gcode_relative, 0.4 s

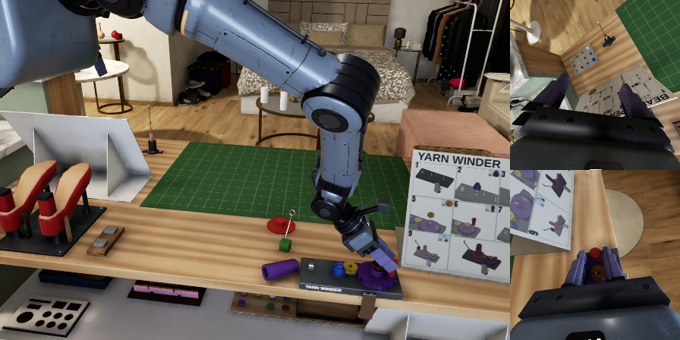R 388 -630 70, 20 -70 -69, -96 -28 0, 30. L 532 336 411, 51 24 -83, -34 -83 -45, 94. Base. Camera -446 -650 661, 83 36 -43, 41 -91 2

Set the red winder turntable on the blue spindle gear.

T1 G91 G1 X-0.1 Y-0.7 Z4.1
